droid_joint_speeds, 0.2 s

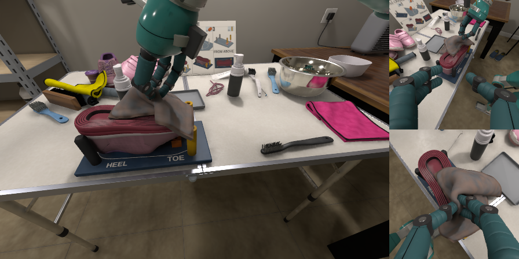R joints 71 34 -53 114 -126 82 -63, 444 43 168, 26 39 -89, 83 -55 0, 0, tips 0 -1 145, 12 11 150, -12 16 143. L joints -5 62 33 125 -69 71 -135, 360 310 274, 37 -73 -58, -89 -45 -1, 40, tips 0 29 146, 12 -28 147, -12 -28 146. Torso joints 447. Base. Head -6 41. Camera 189 -9 296, 75 -8 -66, -10 -99 0

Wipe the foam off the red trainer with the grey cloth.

[0.12, -0.39, -0.19, -0.30, -0.20, -0.03, 0.13, 1.00, 0.000, 0.000, 0.000, 0.000, 0.000, 0.000, 0.000, 0.000, 0.000, 0.00, 0.00, 0.00, 0.00, 0.00, 0.00, 0.00, 0.68, 0.000, 0.000, 0.000, 0.000, 0.000, 0.000, 0.000, 0.000, 0.000, 0.000, 0.000, 0.000, 0.00, 0.00, 0.00]
